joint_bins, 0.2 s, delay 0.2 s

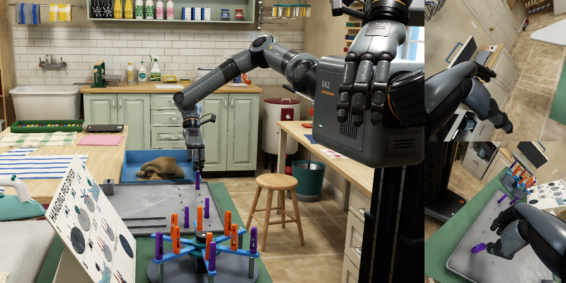R joints 21 106 -61 82 156 -70 -121, 322 -568 101, 1 1 -100, 17 99 1, 27, tips 17 25 123, 25 69 125, 6 69 125, -13 40 66. L joints 69 147 -38 144 108 -79 71, 362 397 481, -1 0 -100, -73 -69 0, 96, tips 17 13 122, 29 -106 123, 6 -107 125, -18 -107 121. Torso joints 804. Base. Camera 808 1005 605, -31 -92 -24, -95 32 2

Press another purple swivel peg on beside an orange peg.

128 127 128 126 128 127 127 71 128 128 128 128 128 128 128 128 128 128 128 128 128 128 129 128 128 127 129 255 128 128 128 128 128 128 128 128 128 128 128 128 128 128 128 128
